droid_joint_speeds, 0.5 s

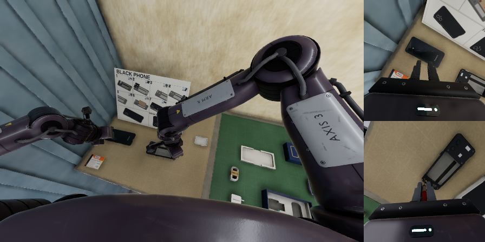R joints 104 -9 -126 97 -50 9 -109, 361 71 909, 0 0 -100, 82 57 0, 10. L joints 97 96 -115 130 -55 -31 -51, 402 382 971, 44 12 -89, 26 -97 0, 17. Torso joints 809. Base. Head 5 54. Camera 128 10 1510, 58 5 -81, 9 -100 0

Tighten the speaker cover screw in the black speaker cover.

[0.03, -0.03, -0.04, -0.02, 0.04, 0.04, -1.04, 1.00, 0.00, 0.00, 0.00, 0.00, 0.01, 0.00, 0.00, 0.84, 0.002, 0.000, 0.000, 0.000, 0.00, 0.00]
